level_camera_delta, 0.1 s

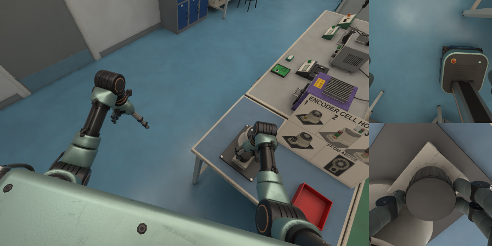R 309 782 326, 0 100 0, -100 0 -5, 51, tips 0 -35 145, 12 33 147, -12 33 147. L -238 604 404, 0 100 0, 97 0 -24, 126, tips 0 75 145, 12 -74 147, -12 -74 147. Base. Camera 1664, 0 83 55, 100 0 0

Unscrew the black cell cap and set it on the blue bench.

R500500500500558500504t500498500i500502500m500502500 L500500500500500500500 B500500500
